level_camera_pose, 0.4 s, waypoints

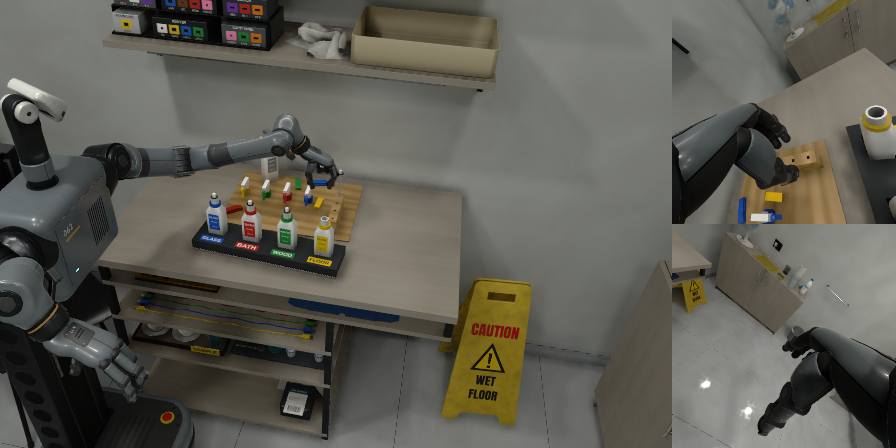R -368 841 646, 0 100 0, 99 0 -16, 96, tips 17 -13 122, 29 106 123, 6 107 125, -18 107 121. L -9 1025 1546, 2 100 -2, -99 2 -17, 37, tips 17 -20 124, 26 -73 125, 6 -73 125, -13 -40 66. Base. Camera 2051, 2 61 79, 100 -4 0
R408710412500600500599500484096t500500500i500500500m500500500r500500500 L498756636502600498401502483037t500500500i500500500m500500500r500500500 B500500500

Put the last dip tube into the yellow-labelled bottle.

L512758663500600501404500473036t500501500i500499501
